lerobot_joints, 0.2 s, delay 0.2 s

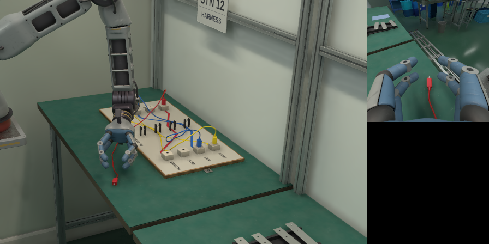R joints 6 55 119 -64 66 -95, 579 -244 77, -45 -77 -45, -87 50 0, 39, tips 18 -28 147, 18 28 147, -18 28 146, -18 -28 147. Torso joints 473. Base. Camera 54 -1577 817, 45 80 -39, 88 -48 4
{"j1.pos": 6.4, "j2.pos": 55.5, "j3.pos": 119.5, "j4.pos": -64.1, "j5.pos": 65.6, "j6.pos": -95.4, "grip.pos": 31, "thumb_x.pos": 18.5, "thumb_y.pos": -27.7, "thumb_z.pos": 146.6, "index_x.pos": 18.4, "index_y.pos": 27.6, "index_z.pos": 147.1, "middle_x.pos": -18.4, "middle_y.pos": 27.7, "middle_z.pos": 146.5, "ring_x.pos": -18.4, "ring_y.pos": -27.7, "ring_z.pos": 146.5, "t1.pos": 473.4, "forward.pos": 0.0, "left.pos": 0.0, "turn_left.pos": 0.0}

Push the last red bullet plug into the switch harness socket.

{"j1.pos": 6.3, "j2.pos": 56.1, "j3.pos": 119.3, "j4.pos": -64.2, "j5.pos": 65.4, "j6.pos": -94.8, "grip.pos": 22, "thumb_x.pos": 18.5, "thumb_y.pos": -22.0, "thumb_z.pos": 146.6, "index_x.pos": 18.4, "index_y.pos": 22.0, "index_z.pos": 146.5, "middle_x.pos": -18.4, "middle_y.pos": 23.2, "middle_z.pos": 146.5, "ring_x.pos": -18.4, "ring_y.pos": -23.3, "ring_z.pos": 146.5, "t1.pos": 473.3, "forward.pos": 0.0, "left.pos": 0.0, "turn_left.pos": 0.0}
